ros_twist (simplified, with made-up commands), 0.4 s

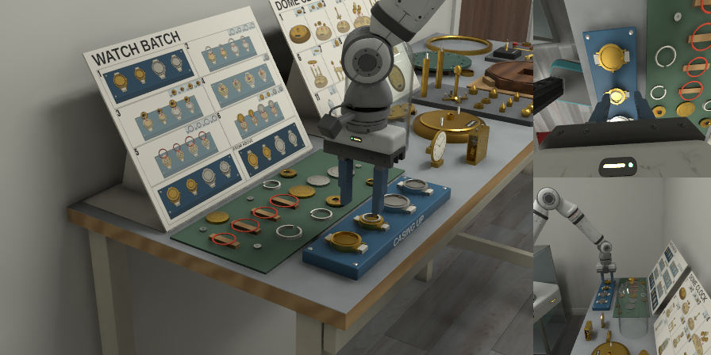R 401 344 64, -1 -1 -100, 96 29 -1, 43. Camera -326 1073 565, 73 -55 -41, -61 -80 -1

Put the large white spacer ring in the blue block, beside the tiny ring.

twist: {linear: {x: 0.130, y: 0.156, z: -0.032}, angular: {x: 0.01, y: 0.00, z: 1.40}}
gripper: {position: 0.047}
